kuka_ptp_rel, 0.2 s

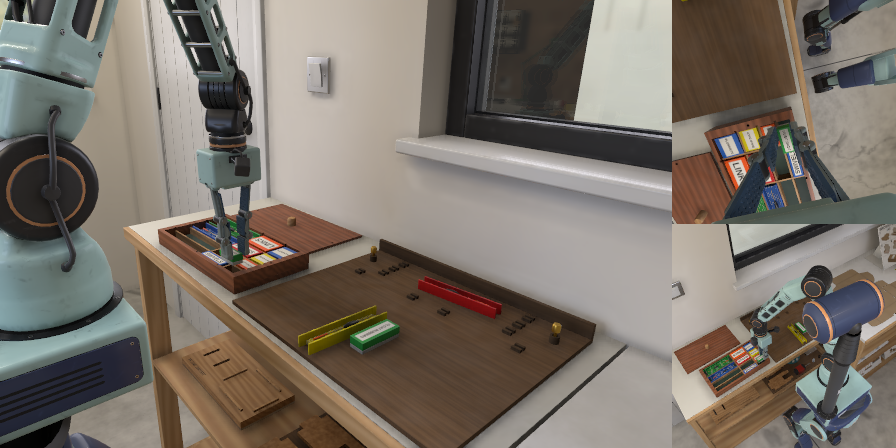R joints -10 18 20 127 -11 36 -53, 359 175 87, 1 0 -100, -100 -3 0, 22. Torso joints 343. Base. Camera -46 -588 433, 61 72 -34, 76 -65 1

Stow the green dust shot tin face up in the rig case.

PTP_REL {A1 -0.13, A2 0.13, A3 -0.01, A4 0.04, A5 -0.13, A6 -0.18, A7 0.23}
GRIP(11.9)
